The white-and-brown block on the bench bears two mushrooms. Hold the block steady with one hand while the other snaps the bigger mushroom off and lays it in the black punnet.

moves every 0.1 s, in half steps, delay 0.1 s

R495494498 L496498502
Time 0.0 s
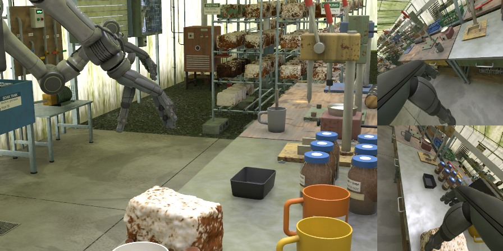C514 R473589614500600500591500542114t518487647i525624648m505625649r485625645l467623622e403482553 L452588835500600500409500459114t518513647i525376648m505376649r485375645l467377622e361585817

Rt500498500i500503499m500501500
Rt500490496i500512494m500507496r500503498l500501499 L496498502
Rt498481490i500520488m500517489r500510494l499507496
R493494499t499475484i500524483m500519486r500520487l498516488
Rt502479483i500519482m500517486r500521485l498521483
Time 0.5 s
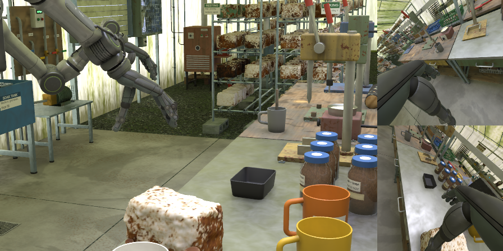C514 R473589613500600500591500542114t517472640i525639641m505637642r485632640l466625621e402483552 L452588835500600500409500459114t518513647i525376648m505376649r485375645l467377622e361585817

Rm500512489r500518484l498519482
Rt499495494m500510492
Rt499499498m500506495r500506494l499506493
R494494497i500499501m500501500r500501500l500502498
R503494489t500501500i500498501m500499501
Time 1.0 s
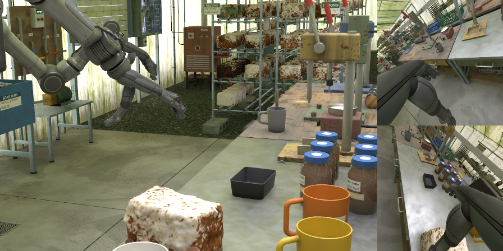C514 R473589614500600500591500542114t518456626i525654626m504655627r485655622l464648600e402483552 L452588835500600500409500459114t518513647i525376648m505376649r485375645l467377622e361585817

R518496479500498500500t500504502i500497502m500498501
R533496469502494499500t500502501i500499500
R542496459504492500500 L497498499
R547496452504490500500i500501500
R545494453504488500500
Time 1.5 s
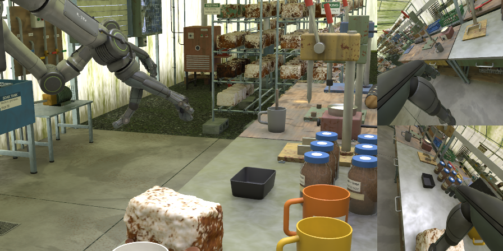C514 R479589608499600501590500544114t518459627i525652627m505652628r485654623l464648600e400489550 L452588835500600500409500459114t518513647i525376648m505376649r485375645l467377622e361585817

R537490455505486502500
R529486457507484501500
R521484455507482501500
R518482454507480501500
R517480452507478501500
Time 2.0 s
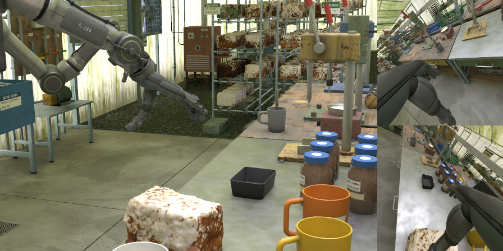C514 R487587598498600506584499555114t518459627i525653627m505652628r485654623l464648600e398496548 L452588835500600500409500459114t518513647i525376648m505376649r485375645l467377622e361585817

R517476448510474502500
R515472442512470501500
R508466439514466501500
R503462437514462501500
R497458438515462503500
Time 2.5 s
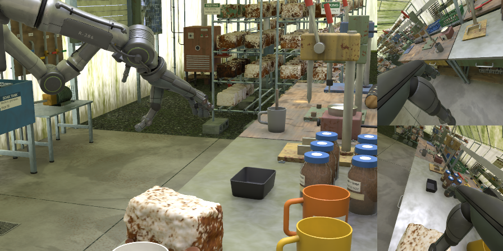C514 R491582586494599513570495571114t518459627i525653627m505652628r485654623l464648600e399504547 L452588835500600500409500459114t518513647i525376648m505376649r485375645l467377622e361585817

R493460440515462503500
R491464446513466502500
R491470453511470503500
R492480468506478503500
R493488483504488503500
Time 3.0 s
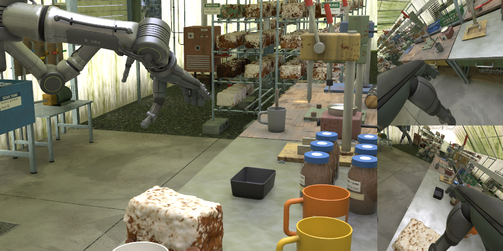C514 R490575576490597521553488584114t518459627i525653627m505652628r485654623l464648600e402512549 L452588835500600500409500459114t518513647i525376648m505376649r485375645l467377622e361585817

hold
hold
hold
hold
hold
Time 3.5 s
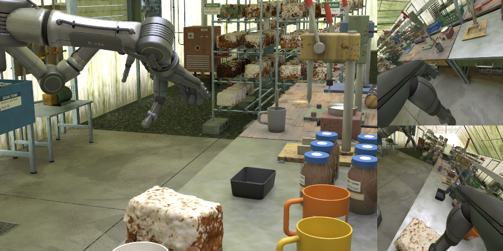C514 R490575575488597521550488586114t518459627i525653627m505652628r485654623l464648600e405516550 L452588835500600500409500458114t518513647i525376648m505376649r485375645l467377622e361585817

hold
R492496502
R490494503
hold
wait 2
R496496502
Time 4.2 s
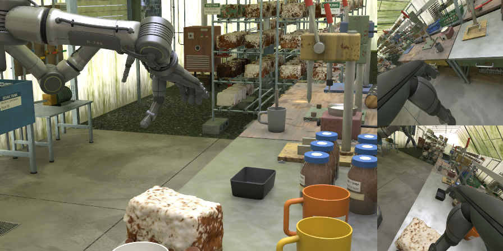C514 R489575575488597521550488586114t518459627i525653627m505652628r485654623l464648600e404514550 L452588835500600500409500459114t518513647i525376648m505376649r485375645l467377622e361585817

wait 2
R495502503e506516503 L496506502e504506498
R494514501e506528503 L496516502e504516498
R496530500e506542503 L496532502e504532498
R496544500e506558503 L498546501e503544496
R496558502e506570503 L498560501e501554493
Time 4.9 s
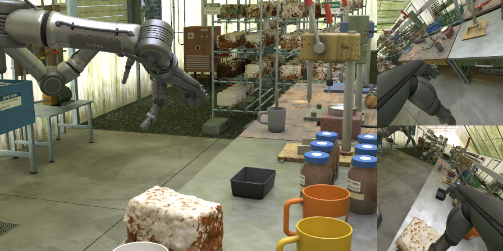C514 R489577575488597521550488586114t518459627i525653627m505652628r485654623l464648600e404517550 L452591835500600500409500459114t518513647i525376648m505376649r485375645l467377622e361588817

R496560502e505570504 L497562499e499556494
R496556502e505568504 L496558500e500556496
R494552501e504564503 L496552500e504554498
R494554501e504566503 L496554502e504556498
R494554501e504566503 L496556502e504556498
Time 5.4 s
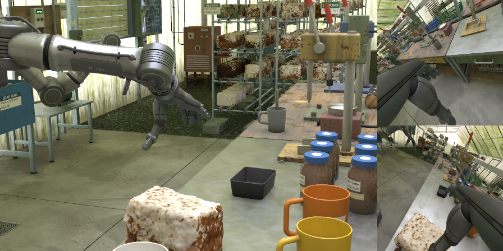C514 R490590575488597521550488586114t518459627i525653627m505652628r485654623l464648600e404531550 L452604835500600500409500459114t518513647i525376648m505376649r485375645l467377622e360601816

R496554502e506566503 L496556502e504556498
R496552502e506564503 L498554501e504554498
R496550502e506564503 L498552501e504552498
R496548500e504560503 L498550501e504552498
R496548500e504562503 L496550500e504552498
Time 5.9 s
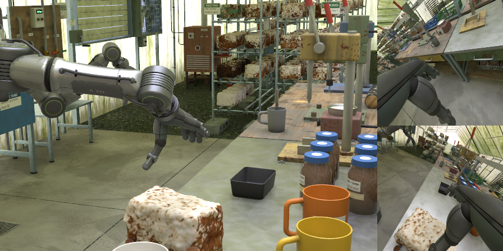C514 R490601575488597521550488586114t518459627i525653627m505652628r485654623l464648600e404541550 L452615835500600500409500459114t518513647i525376648m505376649r485375645l467377622e360611816

R496550500e504562503 L496552500e504554498
R496552502e504564503 L496552502e504554498
R496550502e504562503 L498550501e504552500
R496540502e504554503 L498542501e508548502
R494526501e504540503 L498528501e508536502
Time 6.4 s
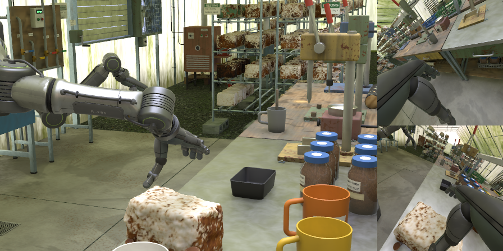C514 R490612575488597521550488586114t518459627i525653627m505652628r485654623l464648600e404552550 L452626835500600500409500459114t518513647i525376648m505376649r485375645l467377622e360622816

R494512501 L496514502
hold
hold
hold
hold
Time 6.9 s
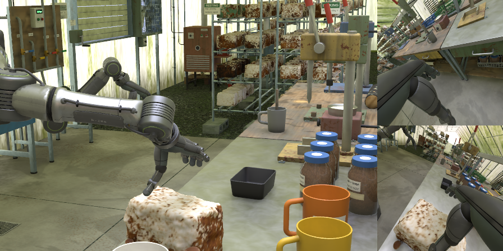C514 R489616575488597521550488586114t518459627i525653627m505652628r485654623l464648600e404556550 L452629835500600500409500459114t518513647i525376648m505376649r485375645l467377622e361626817

R499520503t500501500i500498501r500499501
R502542504500502500500t500504504i500495505m500497504r500495504l501497503
R503560505t500507508i500492507m500493507r500492507l502494507
R502564504t500510509i500490509m500490509r500490509l502492509
R499558503t500511508i500489509m500489509r500489509l502492508
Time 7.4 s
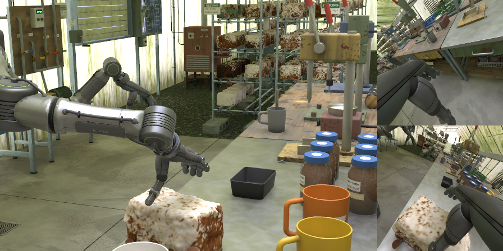C514 R490623575488597521551488585114t518464633i525646633m505648633r485647629l465644605e405561551 L452629835500600500409500459114t518513647i525376648m505376649r485375645l467377622e361626817

R498552501t500510506i500489508m500489508r500489508l501491508
R498548501i500489507m500489507r500489507l500491508
R496544502i500489507m500489507r500490507l500491507
R496532502t500502501i500489506m500489506r500489506l500490507
Rt500503502i500498500m500489504r500489504l501491506
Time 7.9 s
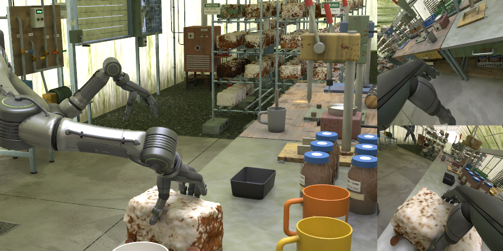C514 R491634576488597522551487585114t518476641i525633645m505630646r485630642l466629618e406571553 L452629835500600500409500459114t518513647i525376648m505376649r485375645l467377622e361626817

Rt500495498m500490502r500489502l500492505
Rt500491494r500494500l500492505
Rt500495497i500498501m500499500r500499500l500499500
R496502500498502501500t500518506i500493503m500499500r500502500
R495502512498506501500t499517507i500495502l500499500
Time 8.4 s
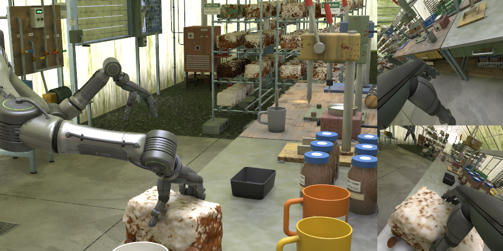C514 R491634576489597521551487585114t519473639i525629645m505620649r485620645l467623622e406573553 L452629836500600500409500459114t518513647i525376648m505376649r485375645l467377622e361626817

R499502528499512503500m500501500l499499501
R502500555499522503500t498506502i500494502m500498500
R509498584501530502500
R512498612501540502500t501505502i499496502l499498501
R515500626500544500500
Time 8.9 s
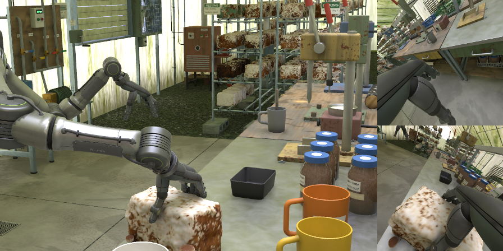C514 R492634585492597522563488577114t518478641i525630645m504622649r485621645l467625621e401569550 L452629835500600500409500458114t518513647i525376648m505376649r485375645l467377622e361626817

R510500621500544500500 L499500503
R508500612500542500500t497505502i500493503r500499500l500498501 L499498498
R504502600503540501500 L502498495
R506502596503538501500
R506502596503536501500
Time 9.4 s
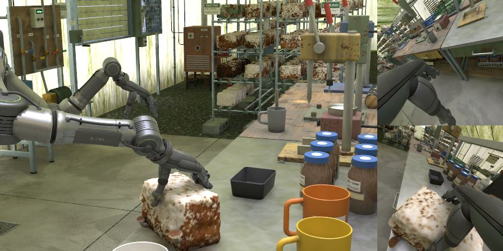C514 R495634605498597523581488557114t515479642i525632645m504622649r485620645l467625621e399568549 L452629835500600500409500459114t518513647i525376648m505376649r485375645l467377622e361626817

R509502597501536502500t502505502i501493502
R510502599500536500500
R512504603502538499500t504506502i500496501r500499500 L499500503
R516504611502540499500
R518506619502544499500l500498501
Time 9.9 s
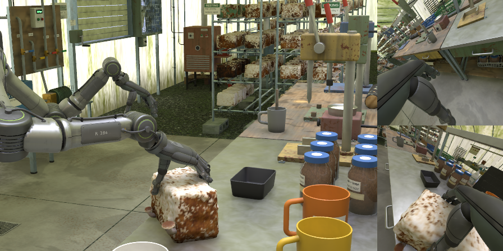C514 R498634625504597523594488533114t515478641i525628646m505621649r485620645l467624621e402582554 L452629835500600500409500458114t518513647i525376648m505376649r485375645l467377622e361626817

R516504623502548499500m500498501
R514504624502550499500 L497498499
R514504624502550499500
R515504621502548499500
R518506622503546501500
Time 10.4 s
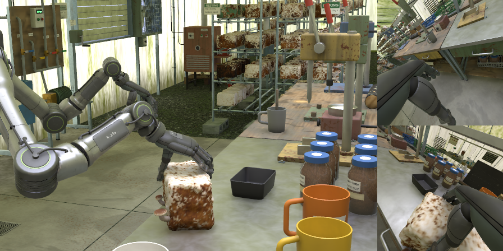C514 R501633647513597520599487502114t514478641i525626647m504621649r485621644l467625621e411612578 L452629835500600500409500459114t518513647i525376648m505376649r485375645l467377622e361626816

R522508622503544501500
R525510627502542504500l500497502
R526510629502538504500
R528508633502532504500r500497501
R531508631501524502500
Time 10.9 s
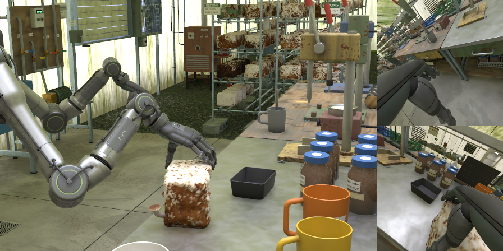C514 R506633669517597517597487478114t516481643i525626647m504620649r485622644l467627620e419630610 L452629836500600500409500458114t518513647i525376648m505376649r485375645l467377622e361626816

R529502627501516502500r500498501l500496503
R531498622t500501500r500499500 L495496498
R535498617 L496496497
R540496617t500502501i500499500l499499501
R544498620t500490497i500502500r500499500l499498501 L498500501
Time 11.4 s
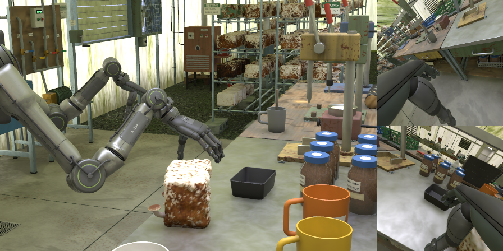C514 R515634697517597516594488469114t518484643i525625647m504619650r485619645l467621623e425634652 L452629835500600500409500459114t518513647i525376648m505376649r485375645l467377622e361627816

R542498621t500488494i500499501m500496499r500496500l500496502
R541498619t500494497i500495502r500495500
R540496617t500502501i500491502m500496500l500496502 L497498499
R543496615t500503502i500491501
R548496615i500494500
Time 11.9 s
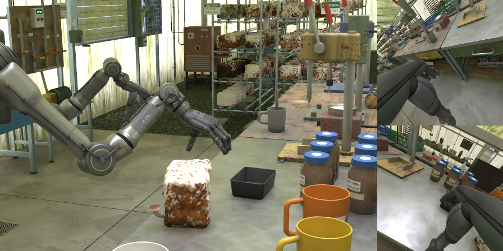C514 R523634719517597516594488469114t518476641i525619649m505615649r485614645l467616626e428629671 L452630836500600500409500459114t518513647i525376648m505376649r485375645l467377622e361627816

R554498609i500496501m500497500
R541498578t501515505i500486503m500491500
R524498541501502497500t500492495i501499500m500501500l500501500
Rt500492495l500499500
Rt499493497m500505500l500499500
